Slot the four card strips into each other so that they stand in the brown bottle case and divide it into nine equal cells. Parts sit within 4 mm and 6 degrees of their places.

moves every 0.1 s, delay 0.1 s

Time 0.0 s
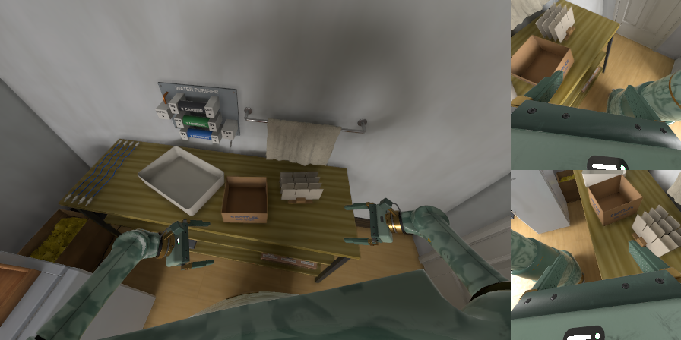C550 R577658323427563526526491596110e609594243 L463656305573563526521515403110e403604223 E490550

hold
B501501497
B502505489
B504511478
B507516467
B510520457
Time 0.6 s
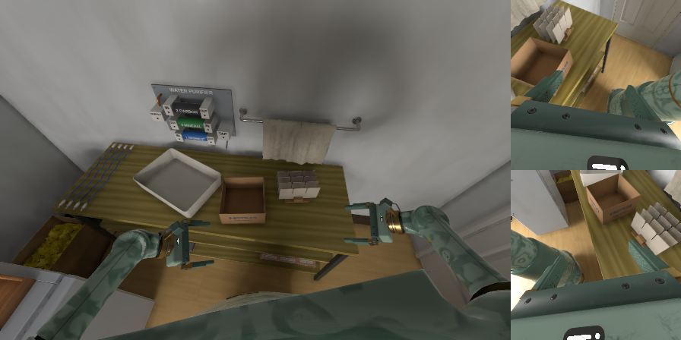C550 R577658323427563526526491596110e609594244 L462656305573563526521515403110e404604222 E490550

B512525448
B514529440
B516531433
B517533427
B518535424
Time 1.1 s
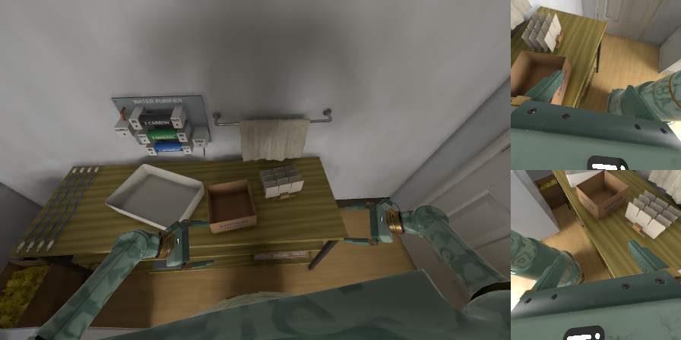C550 R577658323427563526526491596110e610594246 L463656305573563526521515403110e405604221 E490550

B519537422
B519538420
B519537420
B519536422
B518534426
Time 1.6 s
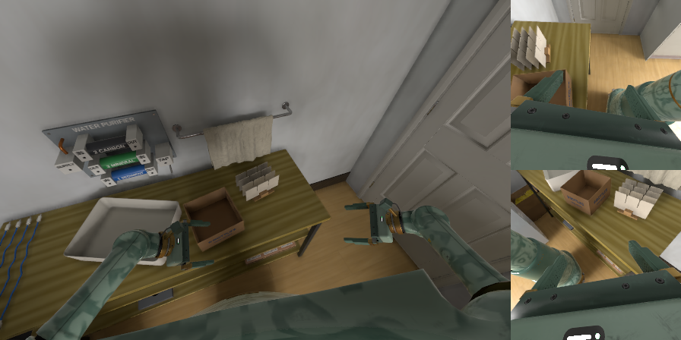C550 R577658323427563526526491596110e611594246 L463656305573563526521515403110e406604221 E490550

B516532431
B514529438
B512526445
B510522455
B508517465
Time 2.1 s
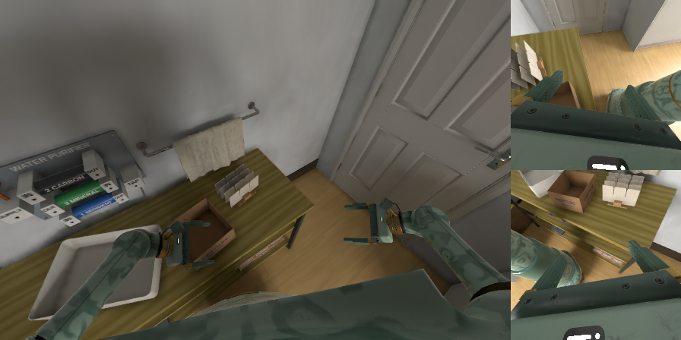C550 R577658323427563526526491596110e610594244 L463656305573563526521515403110e405604222 E490550

B506512475
B503506486
hold
hold
hold
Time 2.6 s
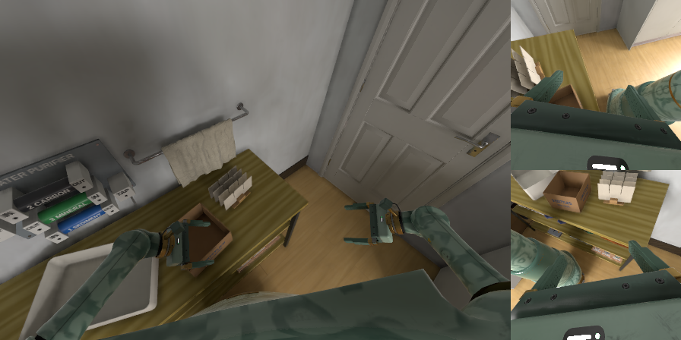C550 R577658323427563526526491596110e609594243 L463656305573563526521515403110e403604223 E490550

hold
hold
hold
L500501501501500501500
L499503503503501503500
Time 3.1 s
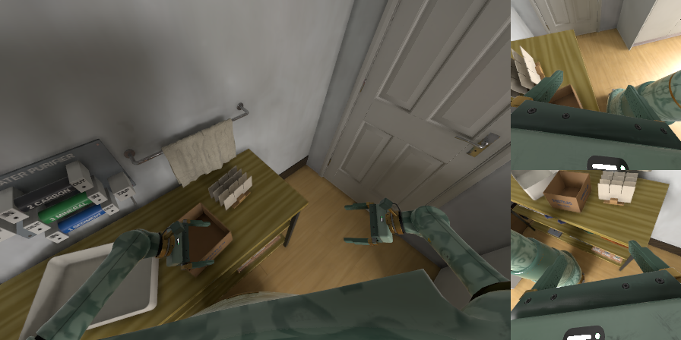C550 R577658323427563526526491596110e609594243 L463656305573563526521515403110e404604223 E490550

L497506505505503506500
L494508508507504509500
L492510511509504512500e498499507
L491511513512506514500e498498508
L489511516514507516500e499499509
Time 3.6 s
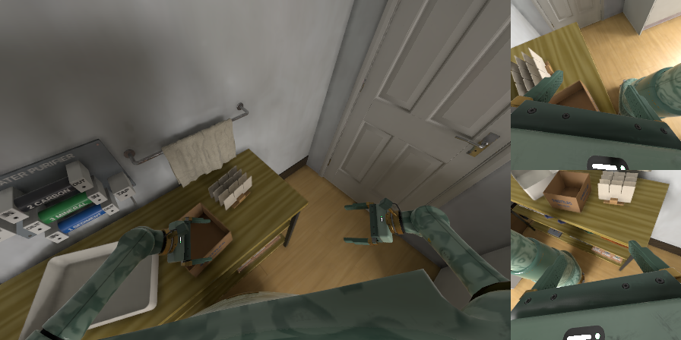C550 R577658323427563526526491596110e609594243 L460661309565570530512530405110e404604226 E490550

L488511519516509519500e501500510
L486510523518511522500e501499512
L485507527520513524500e501499513
L484504530522514525500e501499514
L484500532523517528500e501498514
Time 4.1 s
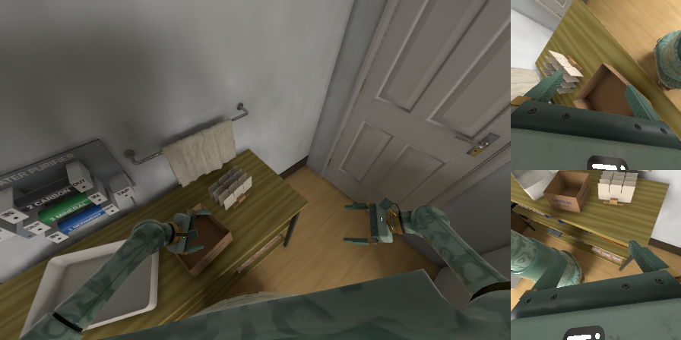C550 R577658323427563526526491596110e609594243 L453666322544578544476557422110e404604232 E490550

L485495534525519530500e501497515
L488489536526521532500e501497516
L491484538527523534500e502497516
L496479538528525535500e502497517
L501475537528527537500e502496518
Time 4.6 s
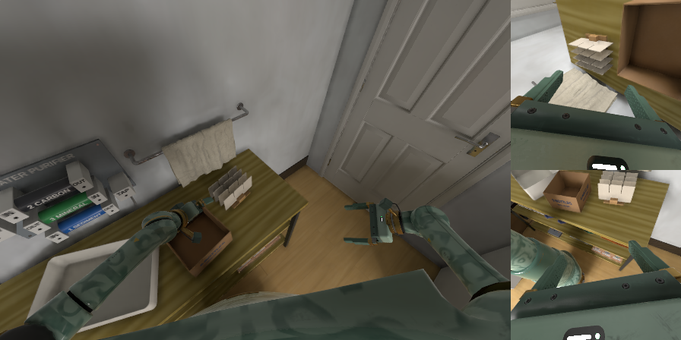C550 R577658323427563526526491596110e609594243 L447661341522570569420553472110e404602240 E490550

L507471534528529539500e502495518
L514469531529530541500e502494518
L520469526529531542500
L525471521528532543500
L529474516528532543500
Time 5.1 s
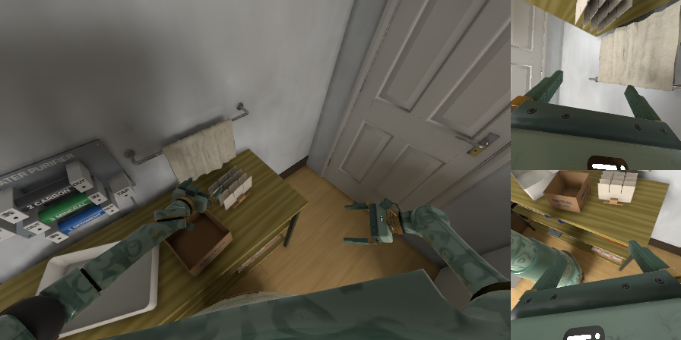C550 R577658323427563526526491596110e609594243 L454646357524542587409480535110e405599250 E490550

L531478510527532543500
L532484504526532544500
L530490500526532544500e499489518
L528497497525531544500e500489517
L524503494524530543500e500489516
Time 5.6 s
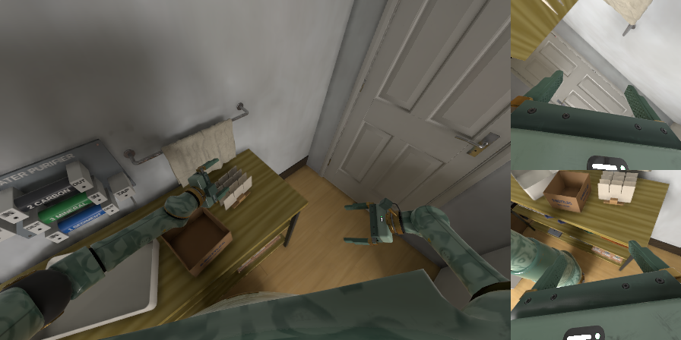C550 R577658323427563526526491596110e609594243 L471637361549528582484410540110e406595259 E490550

L519508493522529542500e501490514
L513512492520528541500e501490513
L508514493519526539500e500490513
L502516495518525537500e500490512
L496516496516523535500e500491511
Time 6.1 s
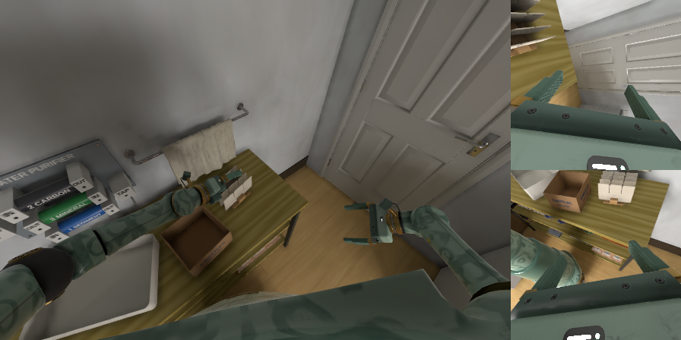C550 R577658323427563526526491596110e609594243 L478644357562542566563423491110e406589267 E490550

L492516498515521532500e500491510
L489515499513518529500
L488512501511516527500
L487510502510514524500
L488509502508512520500
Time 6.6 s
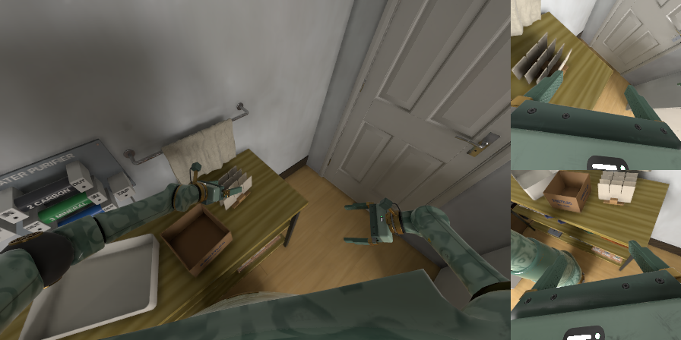C550 R577658323427563526526491596110e609594243 L473651357555560558582473450110e406584272 E490550

L489506503507510517500
L491504503505507513500
L494503502503505509500
L496502500502503505500e501501499
L498500500501501502500
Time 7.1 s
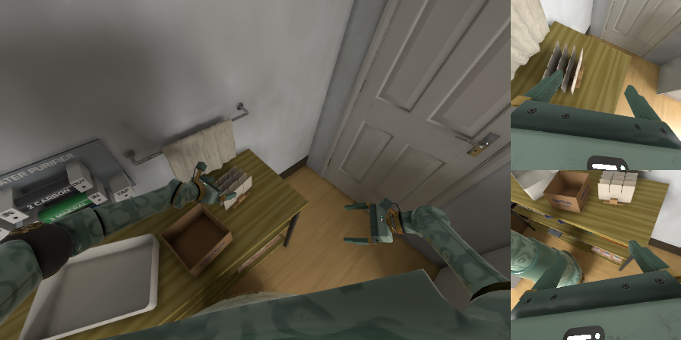C550 R577658323427563526526491596110e609594243 L468654358548567557577499436110e406581275 E490550

hold
hold
hold
R498500503502499499500
R496501507506498498500
R492503513511496497500
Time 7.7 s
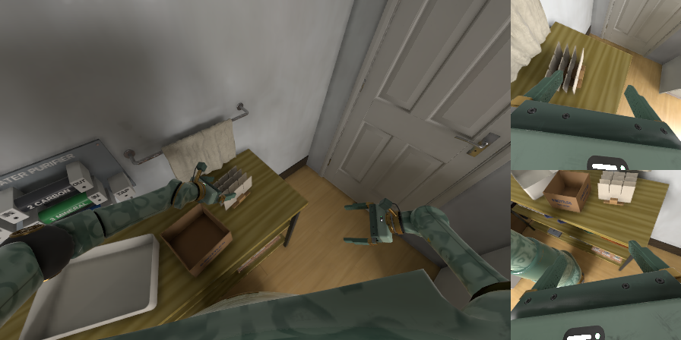C550 R577659323427563526526490596110e608594243 L468655358548567557577500436110e406582275 E490550

R488504519516494496460 L500500500500500500460
R484506526522492493460 L500500500500500500460
R482507530526491490460 L500500500500500500460
R481506532528491488460 L500499500500500500460
R481504532529491486468 L500499500500500500475
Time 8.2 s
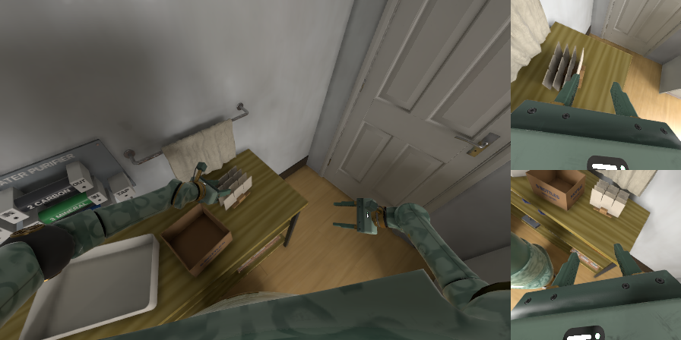C550 R570661335429560538511457589063e599601247 L468655358547567557577500436050e406582275 E490550

R481502530529491484500
R480501529528491483500
R481499527528490481500
R481497525528490479500
R481494523527490478500 L501500500
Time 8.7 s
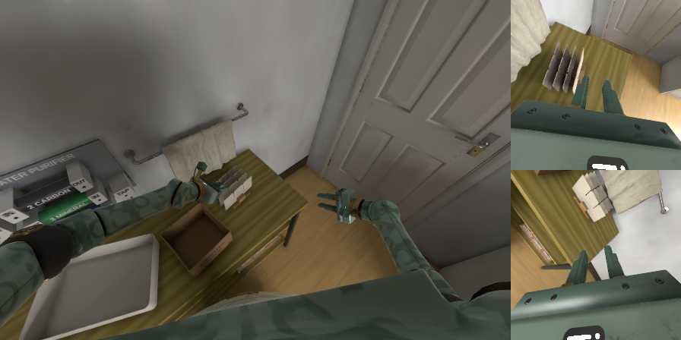C550 R560662351437554556479419554031e585607253 L468655358547567557577500436025e407582275 E490550

R481492521526489477500
R482490519526488475500
R482489517526488474500 L500499499
R482486516525487474500
R483485514524486474500
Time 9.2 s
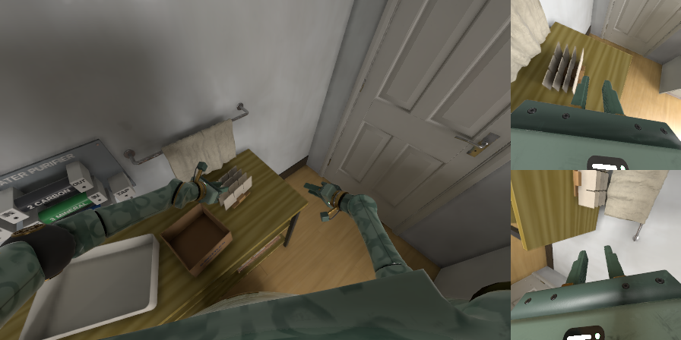C550 R550658362446548569436423504031e575610255 L469655358547567557577500436025e407582275 E490550

R483484512524486474500e489502502
R483483510524486474500
R484482509524485474500 L500499499
R484482507524484474500
R484482506524483475500
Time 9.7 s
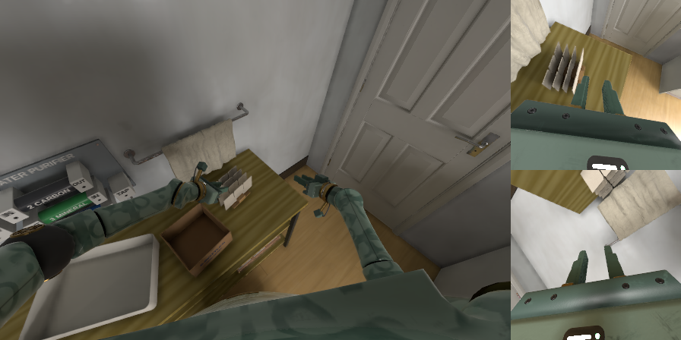C550 R540649369448540576415470458031e571610257 L469654358547567557577500436025e407582275 E490550

R484482506524483476500
R486482505525483477500
R486483504526483478500
R486484503527483479500
R486484503527484481500
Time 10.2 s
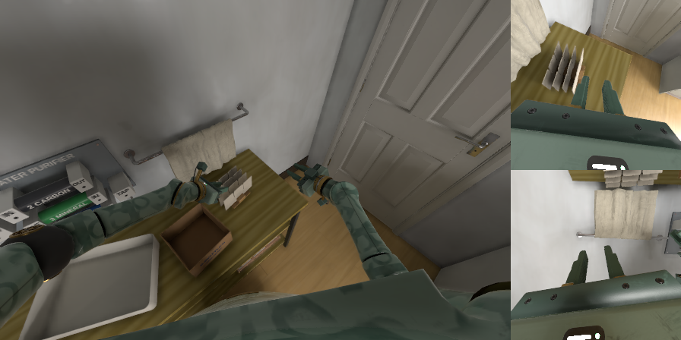C550 R532640372440530574432531433031e572610260 L469654358547567557577500436025e406582274 E490550

R488485503527485483500
R488486502528485483500
R489487502529486484500
R489487502528487486500
R491489501524489489500
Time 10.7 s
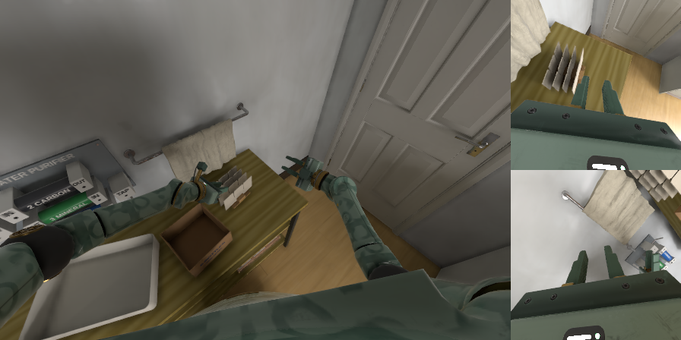C550 R526632374427514567468580449031e568609266 L469654358547567557577500436025e406582274 E490550

R493492500520492492500
R495494500514495494500
R497496500509497496500
hold
hold
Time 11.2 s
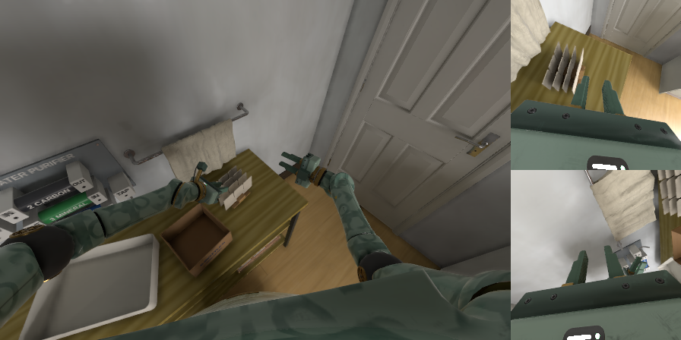C550 R522628374420505559486596474031e564607271 L469654358547567557577500436025e406582274 E490550

R500500500500500500500
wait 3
R500499499
hold
Re500505499 L500499499e497502500
Re501508499 Le495504500
R500499500e502509498 Le495506499
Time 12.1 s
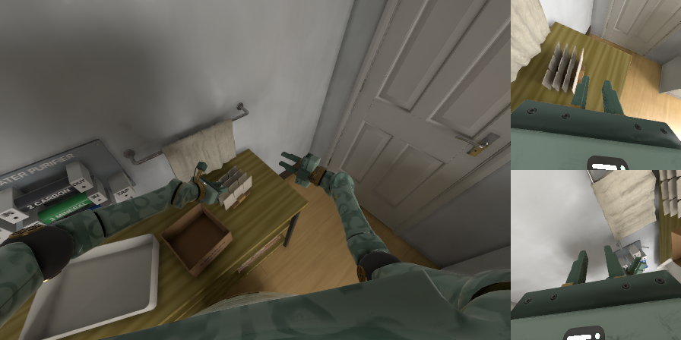C550 R522628374420504559487596475031e564607271 L469654358548567557577500436025e406582275 E490550

Re502509498 Le495506499
Re503511498 Le495507499
Re504512498 Le494508499
Re504514498 Le493509500
Re504515498 Le493510500
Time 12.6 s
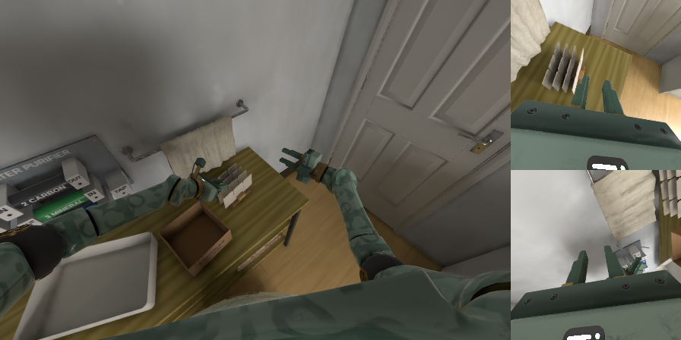C550 R522623374420504559487596475031e566608270 L469649358547567557577500436025e403581274 E490550

Re505516498 Le493510500
Re505516499 L500498500e493510500
Re505518499 Le492511501
Re506519500 Le492512501
R500499500e507520501 Le492512501
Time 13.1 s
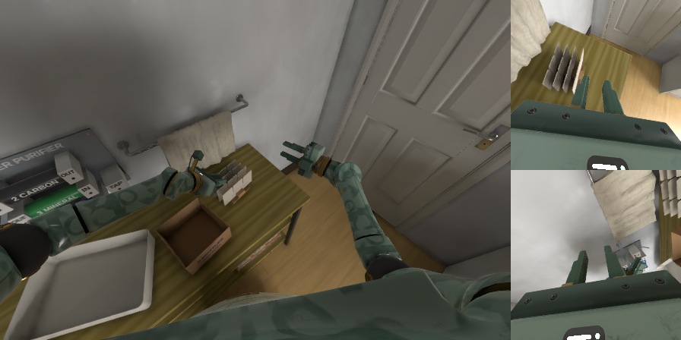C550 R522614374420504559487596475031e568608268 L468640358547567557577500436025e399578274 E490550

R500498500e507520501 Le492512502
Re507520502 Le492512502
Re507519502 Le493512502
Re507518503 Le493512502
Re507518504 L501499500e494511503
